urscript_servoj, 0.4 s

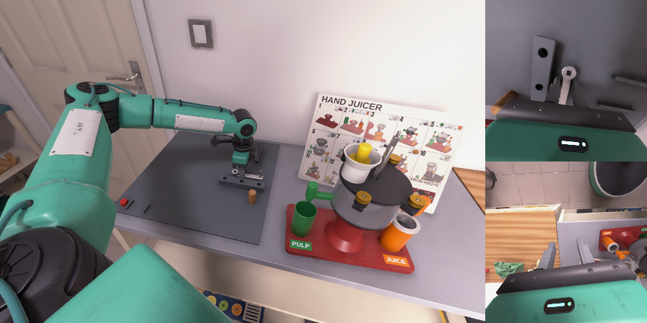R joints 120 60 -93 95 -72 111 -172, 545 -390 362, 0 0 -100, -50 87 0, 43. L joints 96 59 -112 97 91 -73 -28, 588 390 21, 0 0 -100, 90 43 0, 24. Torso joints 545. Base. Head 36 40. Camera 124 50 566, 62 45 -64, 59 -81 0
servoj([2.0916, 1.0469, -1.6227, 1.6603, -1.2635, 1.9387, -2.9966]) # right
rq_move(156) # right
servoj([1.6743, 1.0366, -1.9549, 1.6909, 1.5828, -1.2719, -0.4856]) # left
rq_move(200) # left
set_torso([0.545])
set_base([0.000, 0.000, 0.0000])
set_head([0.6303, 0.6978])

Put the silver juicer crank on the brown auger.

servoj([1.6781, 1.0378, -1.9522, 1.6917, 1.5858, -1.2785, -0.4869]) # left
rq_move(238) # left
set_base([0.000, 0.000, -0.0001])
set_head([0.6287, 0.6985])
